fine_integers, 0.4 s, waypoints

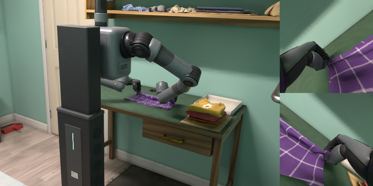R 603 -151 43, 42 0 -91, 91 -1 42, 0, tips 16 43 121, 24 57 124, 6 58 124, -13 53 121. L 667 155 40, 41 -1 -91, -91 1 -41, 0, tips 16 -48 120, 24 -56 124, 6 -57 124, -13 -51 121. Base. Camera -1051 -901 637, 82 49 -29, 52 -85 3
60333,-15081,4250,19964,19748,4343,0,1619,4315,12082,2440,5689,12397,560,5780,12377,-1308,5268,12085,66706,15536,4001,-19764,20031,-4289,0,1561,-4822,12010,2430,-5603,12448,560,-5666,12445,-1294,-5120,12114,0,0,0

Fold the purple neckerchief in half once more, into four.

60563,-15074,3986,19875,19661,4442,0,2029,6455,11003,2341,4148,11702,560,5008,12035,-1325,5258,12086,66953,15585,3595,-19652,19939,-4369,0,2085,-6771,10982,2337,-3973,11730,560,-4849,12084,-1302,-5114,12116,8,0,-1
